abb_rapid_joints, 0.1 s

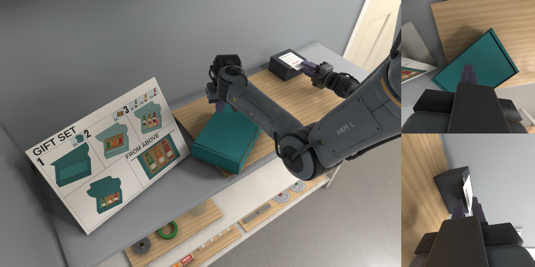R joints -19 26 -32 49 66 15 -21, 275 -535 89, 87 -48 -12, 11 -6 99, 22. L joints 14 -6 -33 74 -23 -74 8, 458 -68 151, 16 -19 -97, -76 -65 0, 0. Torso joints 725. Base. Camera 163 609 841, 32 -59 -74, -88 -47 -1
T_ROB_R: MoveAbsJ [-19.3,25.9,-31.5,48.7,66.4,15.2,-21.1], vmax, fine, tool0;
T_ROB_R: g_MoveTo 21.6;
T_ROB_L: MoveAbsJ [13.8,-6.4,-33.1,74.4,-23.0,-74.3,7.5], vmax, fine, tool0;
T_ROB_L: g_MoveTo 0.0;
Set_torso [725.3];
Set_base [0.0,0.0,0.0];

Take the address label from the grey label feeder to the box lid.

T_ROB_R: g_MoveTo 0.0;
T_ROB_L: g_MoveTo 0.2;
Set_base [0.0,-0.1,0.0];
